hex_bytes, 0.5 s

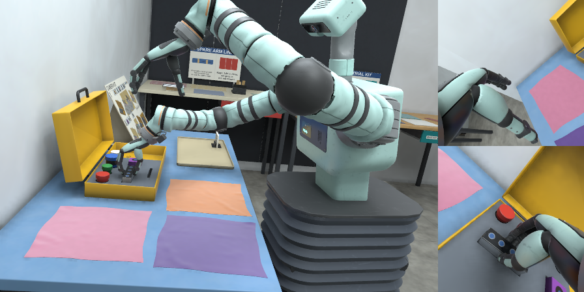R -239 426 1089, 1 99 -12, -100 0 -7, 20, tips 12 24 104, 17 56 105, 2 57 105. L -118 117 793, 0 100 0, 99 0 17, 81, tips 13 10 103, 18 -89 104, 3 -90 105. Base. Camera 488, 3 28 96, 99 -11 0

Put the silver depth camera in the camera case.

7ED809822801843820EE88008008008008008008008008008008047FE800800800000800800800800800800800800800800800800
